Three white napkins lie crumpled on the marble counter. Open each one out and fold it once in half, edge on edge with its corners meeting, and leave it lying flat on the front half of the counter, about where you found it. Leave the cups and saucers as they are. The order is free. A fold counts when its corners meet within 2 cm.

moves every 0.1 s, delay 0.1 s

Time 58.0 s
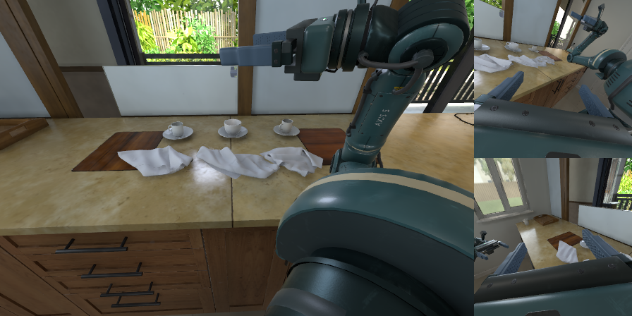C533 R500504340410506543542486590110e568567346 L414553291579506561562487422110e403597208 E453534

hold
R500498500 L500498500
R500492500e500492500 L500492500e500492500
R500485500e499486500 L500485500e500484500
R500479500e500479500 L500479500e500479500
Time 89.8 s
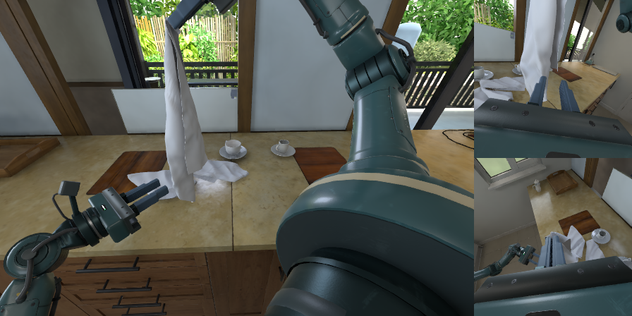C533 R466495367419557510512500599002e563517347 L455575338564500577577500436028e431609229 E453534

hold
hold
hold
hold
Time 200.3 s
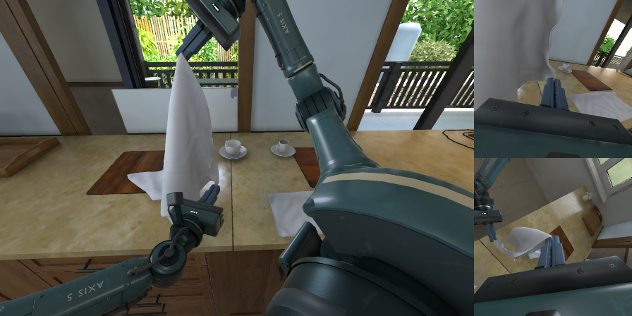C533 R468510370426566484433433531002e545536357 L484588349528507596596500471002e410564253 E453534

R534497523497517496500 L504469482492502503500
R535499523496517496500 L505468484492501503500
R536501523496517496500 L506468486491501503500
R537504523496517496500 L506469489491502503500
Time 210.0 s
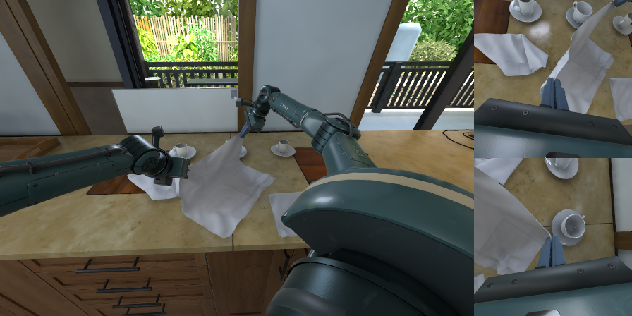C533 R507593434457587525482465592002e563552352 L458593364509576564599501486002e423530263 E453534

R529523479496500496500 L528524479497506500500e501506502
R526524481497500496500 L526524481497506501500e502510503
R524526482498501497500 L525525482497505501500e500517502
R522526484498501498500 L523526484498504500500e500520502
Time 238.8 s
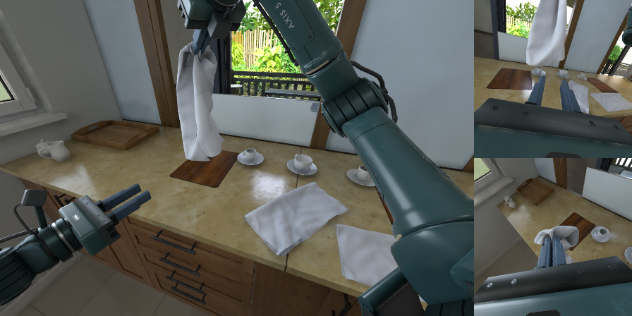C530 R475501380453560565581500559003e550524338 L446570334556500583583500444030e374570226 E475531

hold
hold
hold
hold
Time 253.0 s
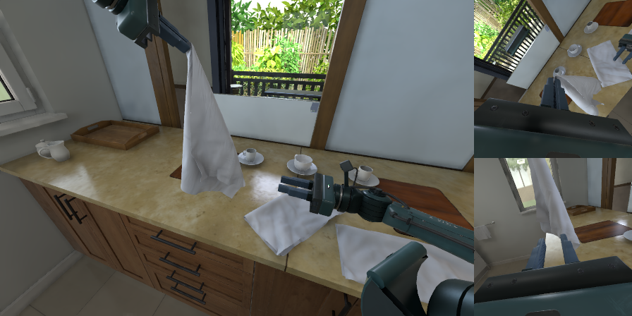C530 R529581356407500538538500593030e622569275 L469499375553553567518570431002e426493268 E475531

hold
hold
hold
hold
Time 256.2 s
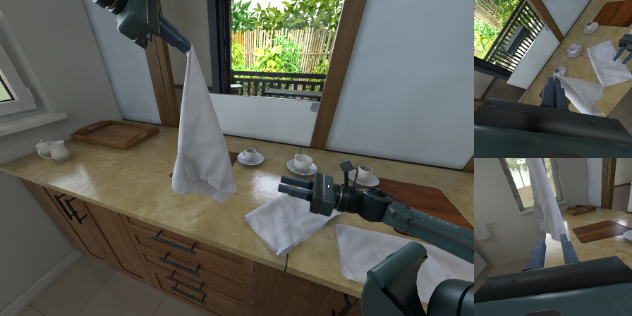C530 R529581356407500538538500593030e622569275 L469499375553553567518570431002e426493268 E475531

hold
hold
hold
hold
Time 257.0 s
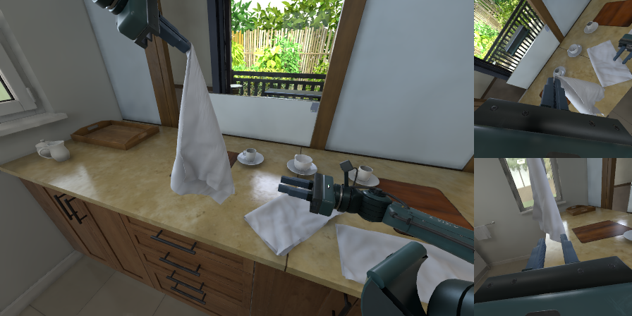C530 R529581356407500538538500593030e622569275 L469499375553553567518570431002e426493268 E475531

hold
hold
hold
hold
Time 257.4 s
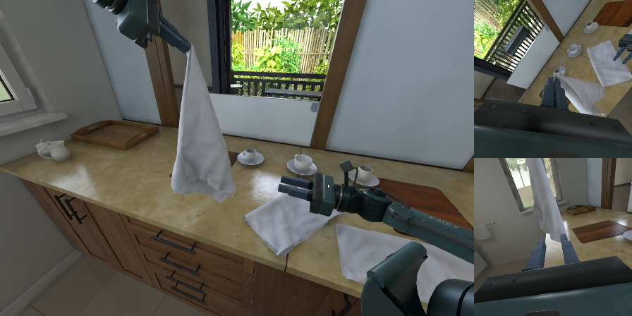C530 R529581356407500538538500593030e622569275 L469499375553553567518570431002e426493268 E475531

hold
hold
hold
hold
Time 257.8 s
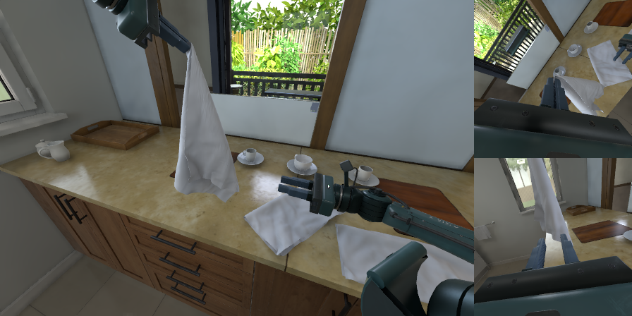C530 R529581356407500538538500593030e622569275 L469499375553553567518570431002e426493268 E475531

hold
hold
hold
hold
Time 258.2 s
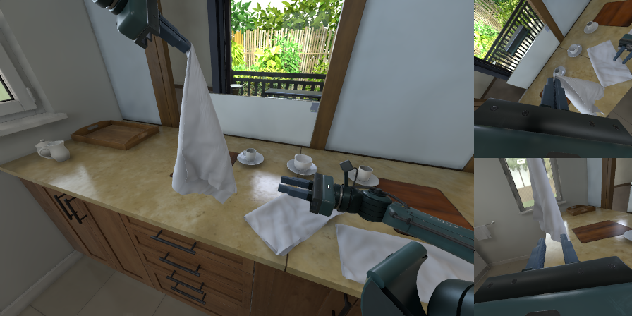C530 R529581356407500538538500593030e622569275 L469499375553553567518570431002e426493268 E475531

hold
hold
hold
hold
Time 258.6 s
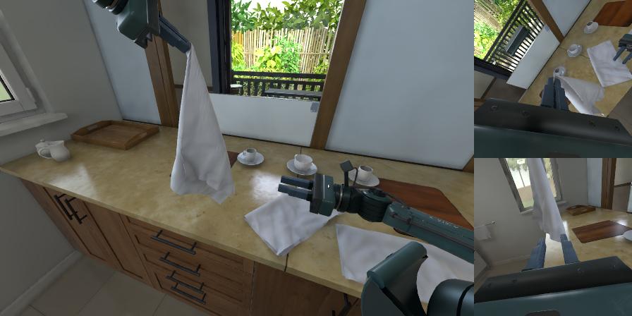C530 R529581356407500538538500593030e622569275 L469499375553553567518570431002e426493268 E475531

hold
hold
hold
hold
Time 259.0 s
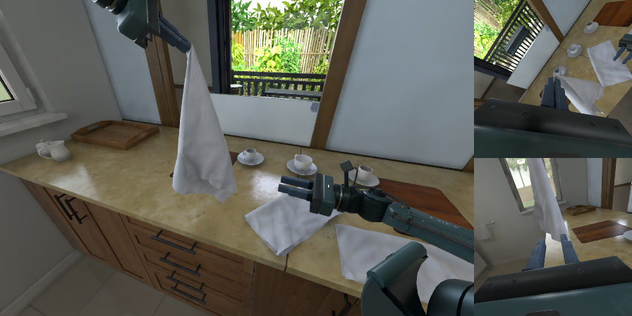C530 R529581356407500538538500593030e622569275 L469499375553553567518570431002e426493268 E475531

hold
hold
hold
hold
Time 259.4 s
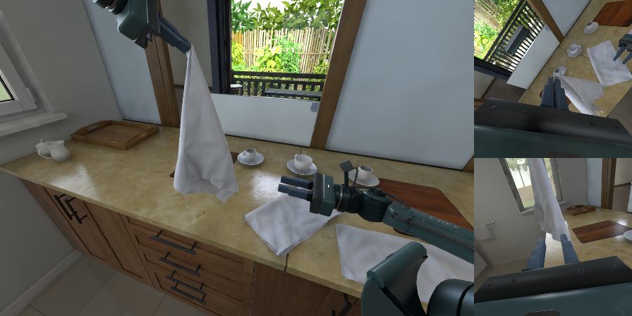C530 R529581356407500538538500593030e622569275 L469499375553553567518570431002e426493268 E475531

hold
hold
hold
hold
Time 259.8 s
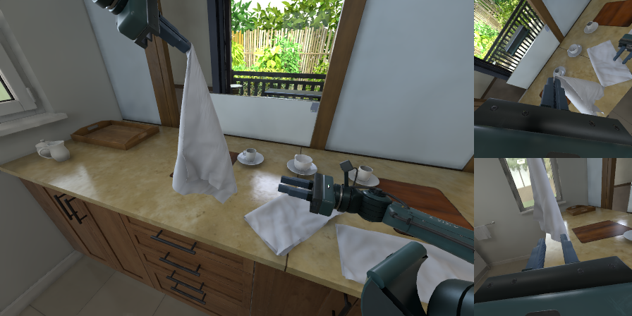C530 R529581356407500538538500593030e622569275 L469499375553553567518570431002e426493268 E475531

hold
hold
hold
hold
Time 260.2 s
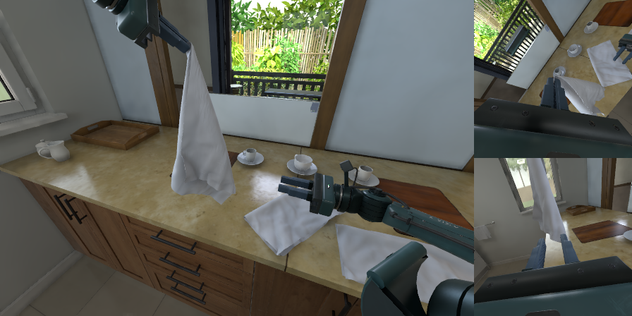C530 R529581356407500538538500593030e622569275 L469499375553553567518570431002e426493268 E475531

L500500500499499499500
R499501500e501495503 L500500500499497499500
R498502501500499500500e502490507 L501500500499496498500
R498502502e502487510 L500500500498494496500
R497503502500499500500e502486511 L500500500497493495500
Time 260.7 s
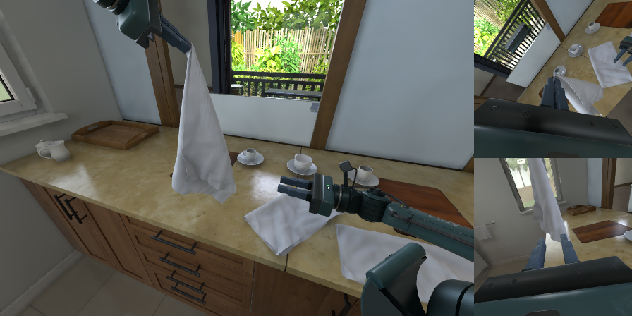C530 R528581356407500537537500593030e623567276 L470500375551553568522568430002e426492267 E475531

R497503502500499500500e501486512 L501501500497492495500
R497503502500499500500e500488512 L501501500497491495500
R497503502500499500500e500489511 L500500499497491495500
R497503502500499500500e499489512 L500501499497491495500
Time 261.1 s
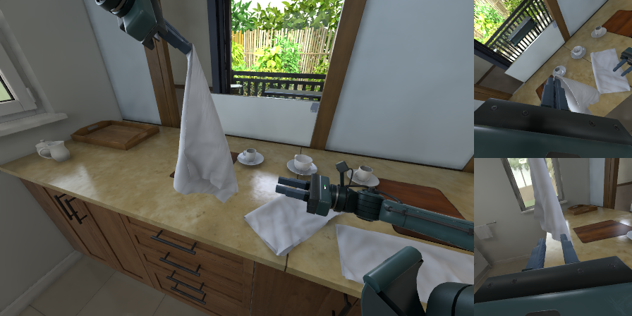C530 R527582357407500536536500593030e623561281 L470500375547552572536563431002e427489264 E475531

R497503503500499500497e499490511 L500501500497491495500
R497504503500499500497e498491512 L501501500496491495500
R497504502500499501500e498490512 L501500500497491495500
R497503502500499501500e497492512 L500502500497491495500
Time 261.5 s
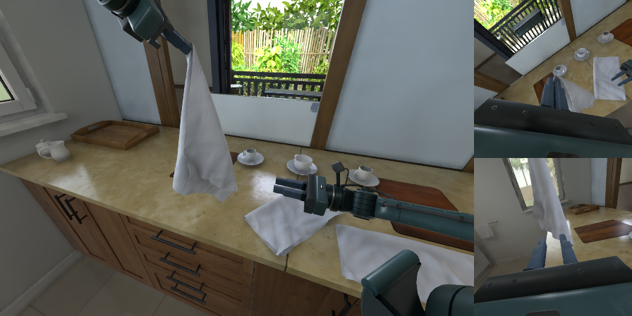C530 R525584358406500534534500594027e622555288 L470500375540552575551556435002e430485261 E475531

R496503502500499500500e497493511 L500501499497491494500
R497504502e497493510 L500501499497491494500e502497497
R497504502500499500500 L500500500497491495500
R497503502500498500500 L500501500497491495500
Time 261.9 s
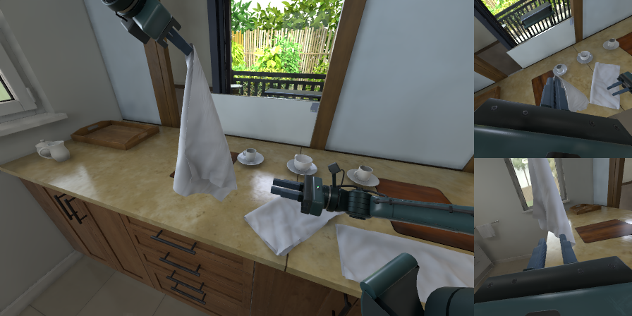C530 R524586359406500533533500594027e621552292 L470500374534552578564548440002e432484259 E475531

R497502502 L500501499497491495500e504497497
R497503502500499500500 L500501499497491495500
R496504503500499500500 L499501500497491494500e503498499
R497504502 L500501500497491494500
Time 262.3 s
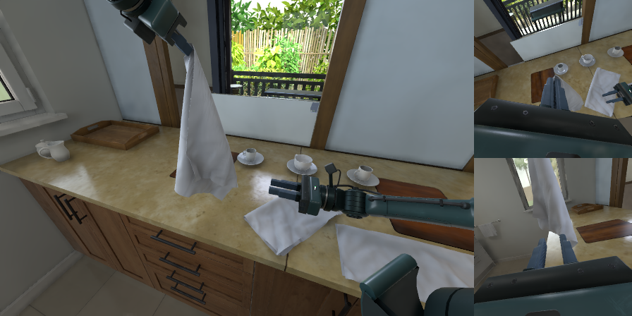C530 R522587360405500531531500595027e619550297 L470501374528553580576540448002e434482258 E475531

R497503502500499500500 L501501499496491495500e503499500
R497504502 L501501498497492495500
R496504503500499500500 L499502499497491495500e503500500
R495503502 L499504500497491495500
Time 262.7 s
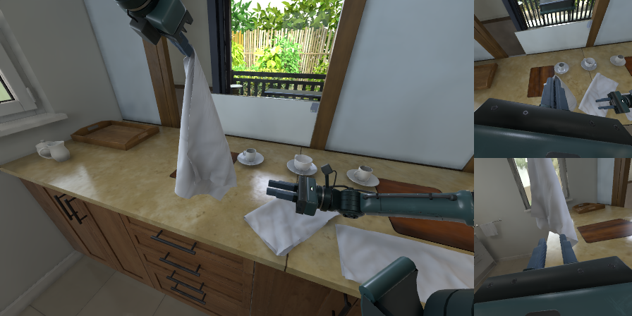C530 R521589361404500529529500596027e617548301 L470501374522554581585531457002e435482258 E475531

R495503502500499500500 L500505500497492495500e503500501
R495503502 L501507500497493495500e501500501
R493504502e495499509 L500510500497492495500e503500501
R492504502 L500512500498492496500e504500500
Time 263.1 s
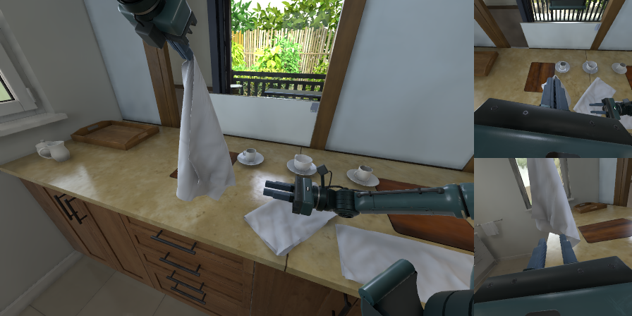C530 R519590362404500528528500596027e615546305 L470504374517556581592522466002e437482259 E475531

R492504502 L500511500498493496500
R493502503 L500509500498494496500
R494502502 L499508500498495497500
R496501501 L500506499498496498500e500501502
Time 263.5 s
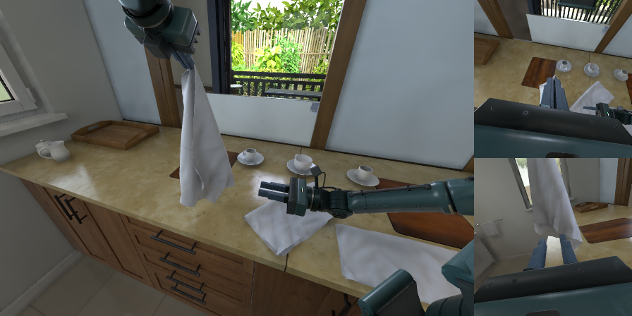C530 R515591363404500528528500596027e613546308 L470509374512558581596515475002e439482258 E475531

R498501501 L501504499499497498500e497502502
L500502500
hold
hold
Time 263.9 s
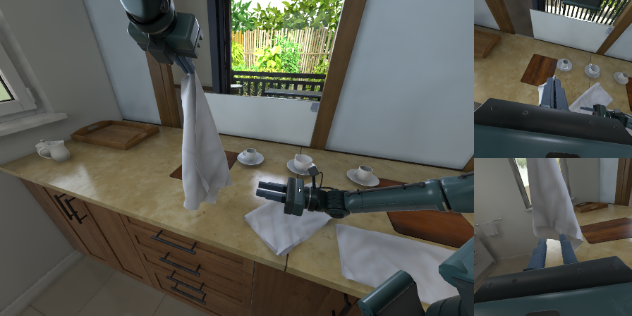C530 R514592363404500528528500596027e612546309 L470510374510559580597513478002e438482259 E475531

hold
hold
hold
hold
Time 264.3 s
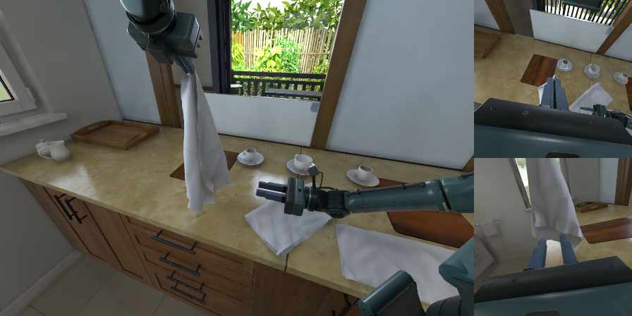C530 R514592363404500528528500596027e612546309 L470510374510559580597513478002e438482259 E475531

hold
hold
hold
hold
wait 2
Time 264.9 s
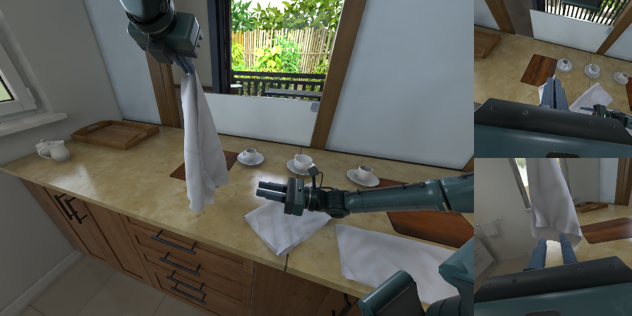C530 R514592363404500528528500596027e612546309 L470510374510559580597513478002e438482259 E475531

hold
hold
hold
hold
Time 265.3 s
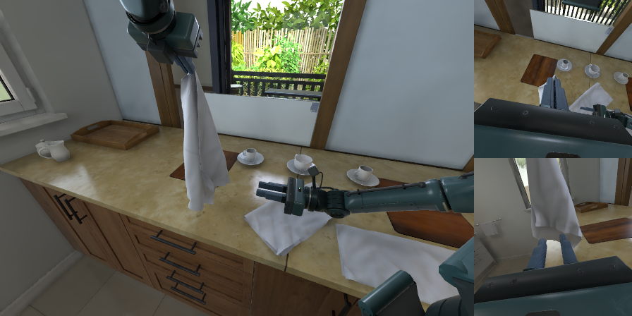C530 R514592363404500528528500596027e612546309 L470510374510559580597513478002e438482259 E475531

hold
hold
hold
hold
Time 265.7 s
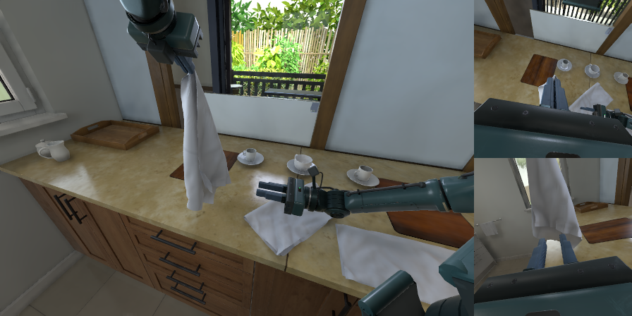C530 R514592363404500528528500596027e612546309 L470510374510559580597513478002e438482259 E475531

hold
hold
hold
hold
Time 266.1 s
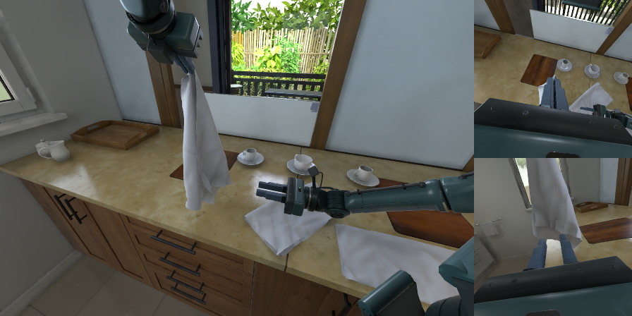C530 R514592363404500528528500596027e612546309 L470510374510559580597513478002e438482259 E475531

hold
hold
hold
hold
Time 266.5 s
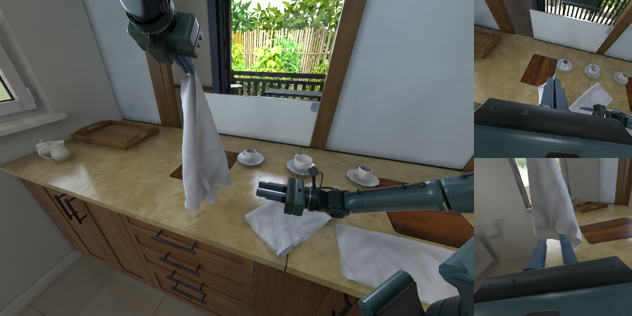C530 R514592363404500528528500596027e612546309 L470510374510559580597513478002e438482259 E475531

R494499497499502499497e502504497 Le500499500
R489499496499504498497e502505496
R492500496e501504497
R497499499500501500500e501505496
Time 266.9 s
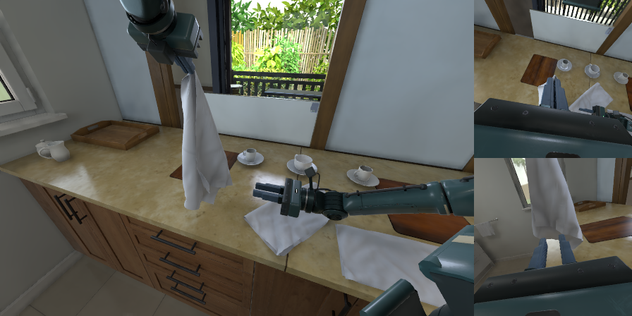C530 R512591362405502531531500595024e613547308 L470510374510559580597513478002e438482259 E475531

Re502505496
R500500500
Re501504497 Le500499500
hold
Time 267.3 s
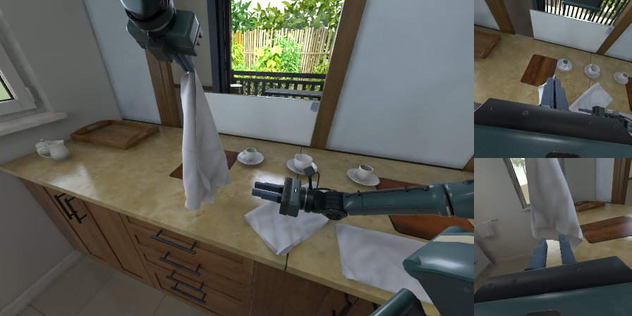C530 R511591362405502532532500595024e613548307 L470509374510559580597513478002e438482259 E475531

hold
Re500502497
Re501505496
hold
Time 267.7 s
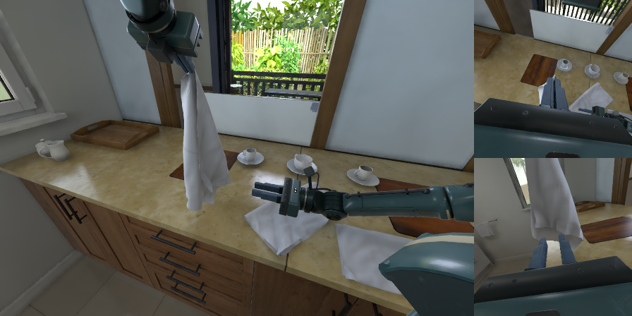C530 R511591362405502532532500595024e614550306 L470510374510559580597513478002e438482259 E475531

Re502505496 Le500499500
hold
hold
Re501505497 Le500499500
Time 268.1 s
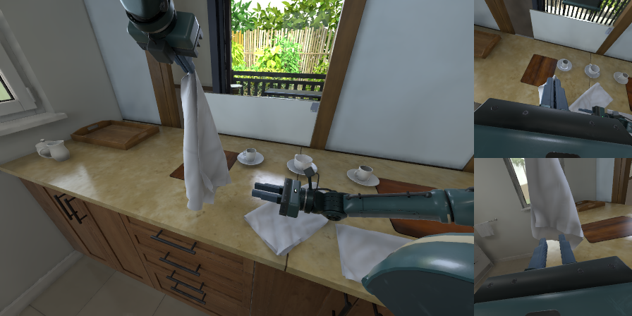C530 R511591362405502532532500595024e614552305 L470510374510559580597513478002e438482259 E475531

hold
Re502506495
R500499500
Re500505498
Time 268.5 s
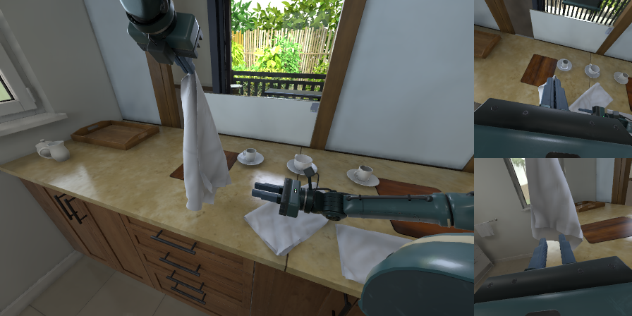C530 R511592362405502532532500595024e615554304 L470510374510559580597513478002e438482259 E475531

hold
Re501507496
hold
R501501500e501509495
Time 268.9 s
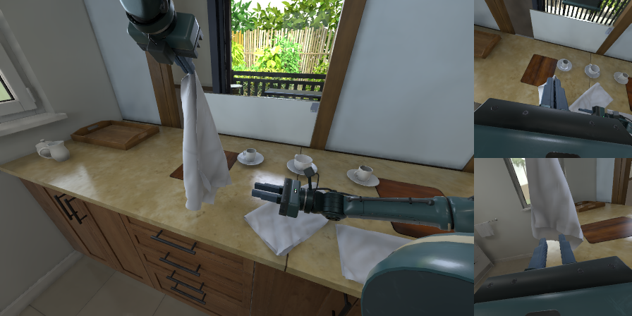C530 R511592362405502531532500595024e615556303 L470510374510559580597513478002e438482259 E475531

Re501511494
Re501510494
Re501509494
Re501511493
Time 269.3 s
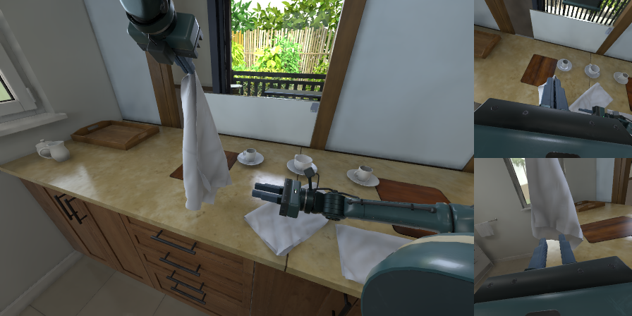C530 R511592362405502531531500595024e616561300 L470510374510559580597513478002e438482259 E475531

Re501513492
R496500498499502499500e500516491
R482499493498508497500
R469497488498513496500
